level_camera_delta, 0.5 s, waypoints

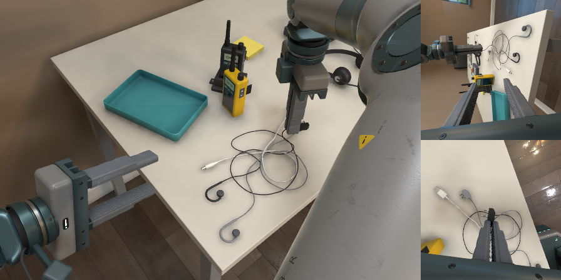R 185 521 476, 6 99 -9, 11 -10 -99, 4. L -91 468 314, 67 34 66, -12 93 -36, 55. Camera 605, 2 77 64, 100 -3 0

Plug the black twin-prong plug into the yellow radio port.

R380490460483555495496 L518514520500501500479
